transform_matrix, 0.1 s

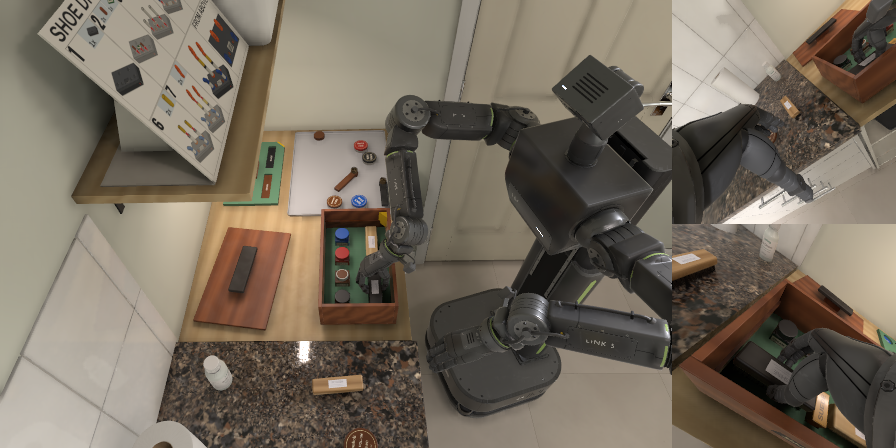R 542 14 59, -5 22 -97, 95 -28 -11, 29, tips 12 18 104, 20 59 105, 5 59 105, -8 35 47, -18 35 43. L 468 285 191, 0 0 -100, -97 25 0, 81, tips 13 10 103, 18 -89 104, 3 -90 105, -11 -90 102, -24 -88 86. Base. Camera 780 581 1088, -15 -61 -78, -96 28 -3
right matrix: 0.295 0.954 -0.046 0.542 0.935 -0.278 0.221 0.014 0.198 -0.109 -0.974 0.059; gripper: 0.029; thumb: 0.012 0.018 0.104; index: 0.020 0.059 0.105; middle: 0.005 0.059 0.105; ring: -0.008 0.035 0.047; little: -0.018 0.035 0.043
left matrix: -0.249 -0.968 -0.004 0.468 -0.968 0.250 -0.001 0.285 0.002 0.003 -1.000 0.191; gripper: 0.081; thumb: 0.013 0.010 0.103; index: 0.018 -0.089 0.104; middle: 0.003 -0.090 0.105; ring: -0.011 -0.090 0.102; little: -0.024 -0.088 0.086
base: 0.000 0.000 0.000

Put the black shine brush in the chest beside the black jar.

right matrix: 0.295 0.954 -0.046 0.543 0.935 -0.278 0.221 0.012 0.198 -0.108 -0.974 0.057; gripper: 0.014; thumb: 0.014 0.038 0.098; index: 0.019 0.049 0.103; middle: 0.005 0.048 0.102; little: -0.018 0.035 0.042
left matrix: -0.249 -0.968 -0.004 0.468 -0.968 0.249 0.000 0.285 0.001 0.004 -1.000 0.191
